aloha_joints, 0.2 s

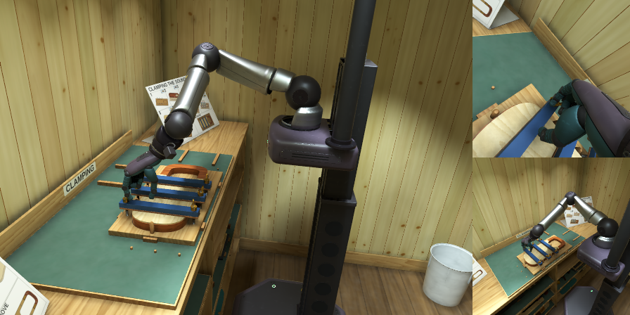R joints 10 77 69 104 -122 60 89, 502 318 107, 0 0 -100, 94 34 0, 28, tips 15 16 124, 15 75 125, 7 43 74, -10 41 66, -21 40 59. Torso joints 834. Base. Camera 115 1186 647, 12 -91 -41, -99 -15 5
[0.171, 1.336, 1.208, 1.808, -2.130, 1.041, 1.548, 0.29, 0.015, 0.016, 0.124, 0.015, 0.075, 0.125, 0.007, 0.043, 0.074, -0.010, 0.041, 0.066, -0.021, 0.040, 0.059, 0.834, 0.000, 0.000, 0.000]

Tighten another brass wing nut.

[0.106, 1.347, 1.211, 1.763, -2.113, 1.147, 1.665, 0.32, 0.015, 0.016, 0.124, 0.016, 0.082, 0.125, 0.007, 0.044, 0.073, -0.010, 0.040, 0.066, -0.022, 0.040, 0.059, 0.833, 0.000, 0.000, 0.000]
